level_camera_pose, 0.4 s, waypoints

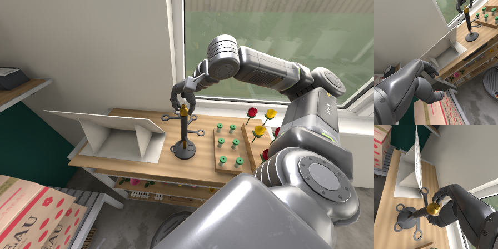R -11 297 362, 0 100 3, -80 -2 60, 40, tips 15 19 125, 24 74 126, 6 74 126, -10 41 63, -22 40 57. L -430 187 9, 0 100 0, -17 0 -99, 46, tips 15 -16 124, 24 -77 126, 6 -77 125, -10 -40 66, -22 -39 60. Base. Head -35 47. Camera 588, 0 73 69, 100 0 0
R497574340500600503420498560040t500500500i500500500m500500500r500500500l500500500 L393547252500600500483500401046t500500500i500500500m500500500r500500500l500500500 B500500500 E500500

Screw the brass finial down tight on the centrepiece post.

R497560340500600503420498560040r500500503l501499502 L392547252500600500483500401046t500499501m500499501
